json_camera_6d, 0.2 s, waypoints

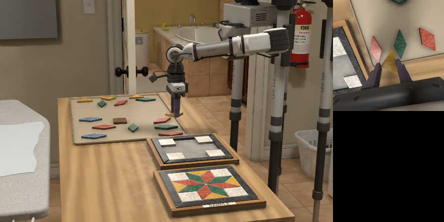R 33 4 1934, 0 95 30, -22 -29 93, 36. Base. Camera 655, 0 -96 -29
{"arm": {"position": [0.033, 0.004, 1.934], "rotation": [-0.976, 0.064, -0.209, -0.218, -0.294, 0.930], "gripper": 0.036}, "base": [0.000, 0.000, 0.000]}

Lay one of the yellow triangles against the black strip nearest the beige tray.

{"arm": {"position": [0.046, 0.024, 1.885], "rotation": [-0.976, 0.063, -0.209, -0.218, -0.289, 0.932], "gripper": 0.030}, "base": [0.000, 0.000, 0.000]}
